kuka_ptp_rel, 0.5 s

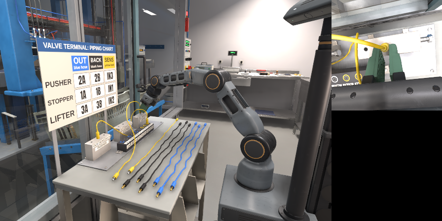R joints 19 33 69 13 49 -26, 666 -169 107, 52 1 -86, 2 -100 0, 11. Torso joints 298. Base. Camera 139 861 408, 34 -90 -26, -93 -36 1

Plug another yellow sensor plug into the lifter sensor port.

PTP_REL {A1 0.00, A2 0.65, A3 1.85, A4 0.51, A5 -2.37, A6 -0.76}
GRIP(0.0)
